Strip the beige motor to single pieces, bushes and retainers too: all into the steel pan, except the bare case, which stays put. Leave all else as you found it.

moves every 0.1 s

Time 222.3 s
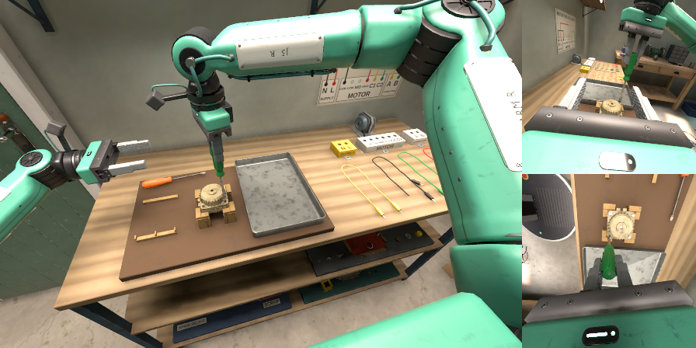C542 R473579351500600500461500592021e565515339 L428581356596500526526500404075e353599253

R501498500500559500500
R501499500500559500500e495485492
R501499500500559501500
R502499500500559501500
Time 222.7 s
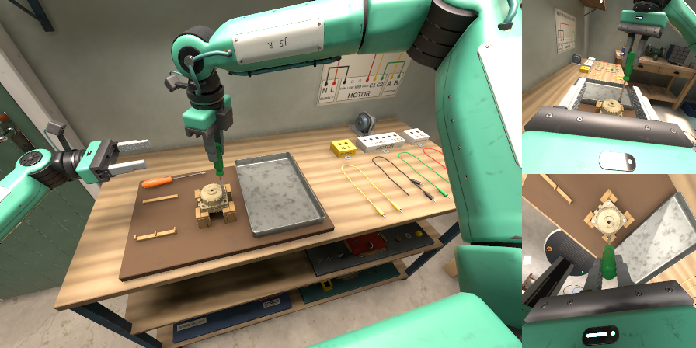C542 R473579351500600500546500589021e564507336 L428581356596500526526500404075e354599253

R503499500500558500500e494482489
R503499500500558500500
R502498499500559500500
R502499499500559500500
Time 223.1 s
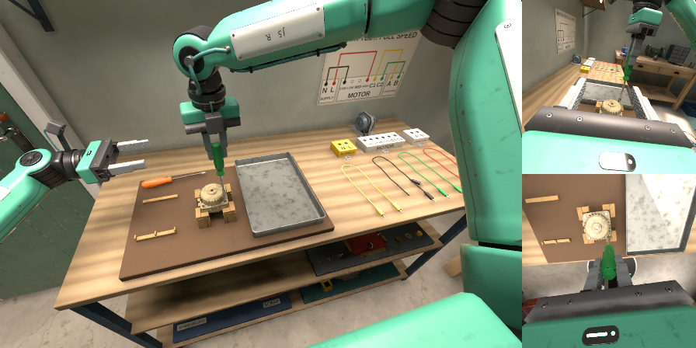C542 R474579352500600500597500523021e561499331 L428581356596500526526500404075e353599253

R502499499500559501500e489480485
R502499499500559501500
R502498499500559500500
R503499498500554500500e491490492
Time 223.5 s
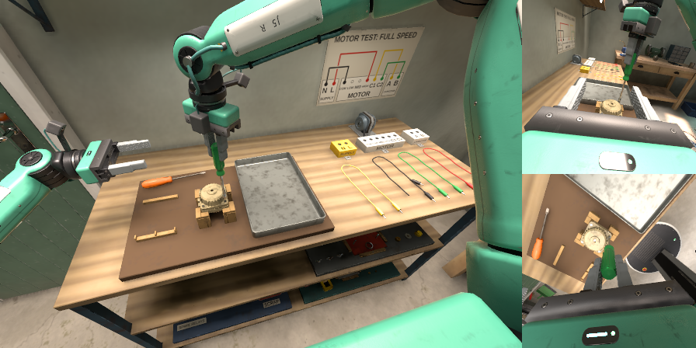C542 R474579351500600500580500440021e557491323 L428581356596500526526500404075e353599253

R502499499500534500500
R502499500500513500500e500504503
hold
hold
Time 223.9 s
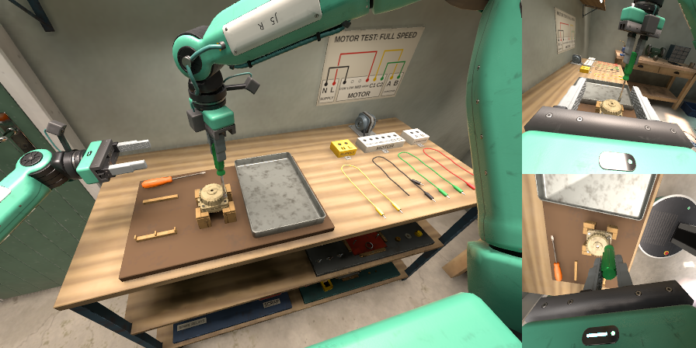C542 R474579351500600500558500419021e557490323 L428581356596500526526500404075e353599253

R501505497500524501500
R501511497500541501500
R501508498500510500500
R501503499500467500500
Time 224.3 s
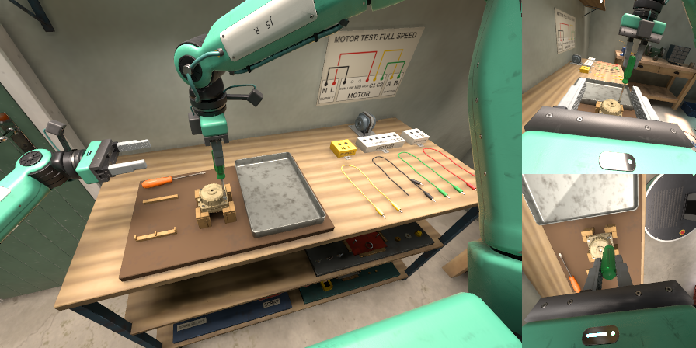C542 R474582351500600501534501406021e554488321 L428581356596499526526500404075e354599254

R502501500499446500500
R501500500499441500500e511523520
R500499499500441500500
R500499498500441500500
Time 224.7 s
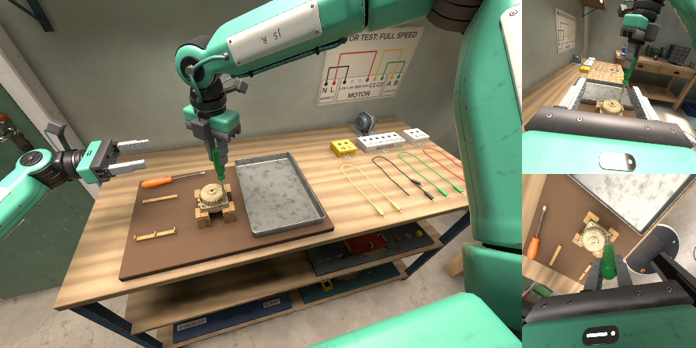C542 R474582351500600500592500461021e559497329 L428581356596500526526500404075e353599253

R500499499500441500500
R500499499499441500500e506521515
R500499499499441501500
R500499498499441501500
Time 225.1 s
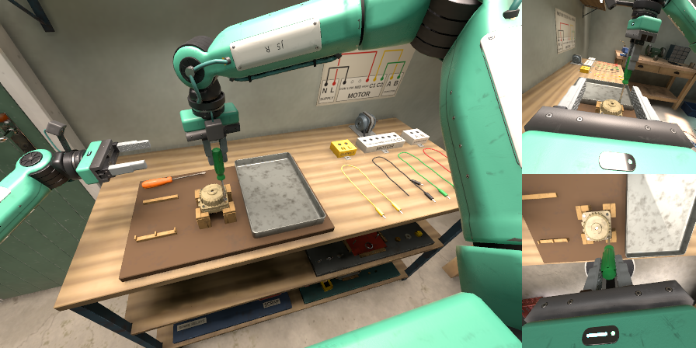C542 R473583351501600500589499546021e562506335 L428581356596500526526500404075e354599253

R501499498500442501500e504520511
R500499498500442500500
R500499498500441500500
R501499498499441500500e502518509
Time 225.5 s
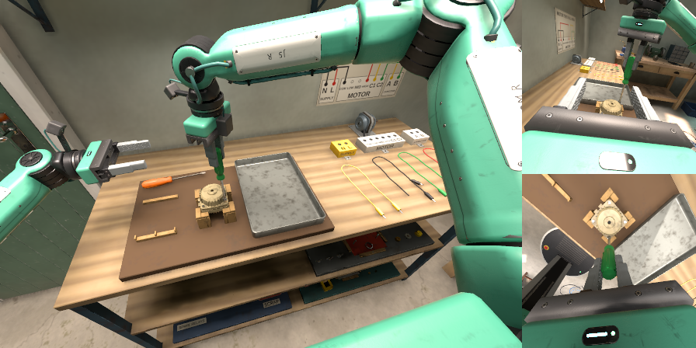C542 R473582351501600501522499597021e564513339 L428581356596500526526500404075e353599253

R501499498499441501500
R501499498499441501500
R501499498500441500500e501516507
R501499498500441500500
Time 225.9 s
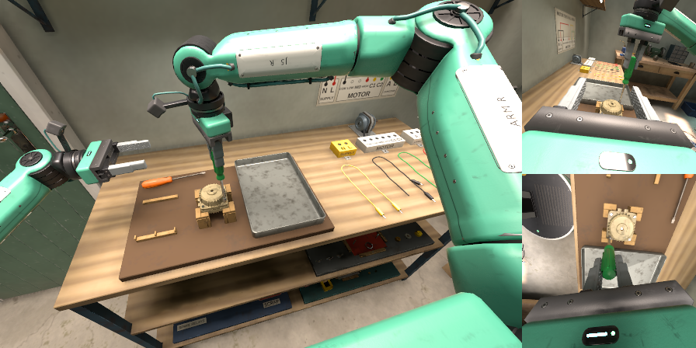C542 R473582351501600500440500580021e565520342 L428581356596500526526500404075e353599253

R502499498500441500500
R502499499500441500500e502515505
R502499499499441500500
R502499499500441500500e501512504
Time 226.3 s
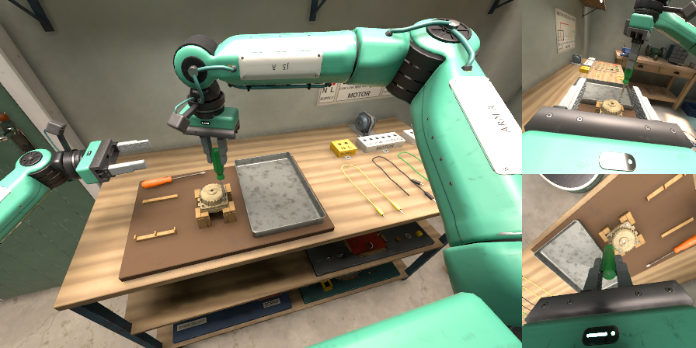C542 R473582351501600501400501505021e565525344 L428581356596500526526500404075e353599253

R502499499500441500500
R502499499500441500500
R501499499500441500500
R501498499500449500500e500510503
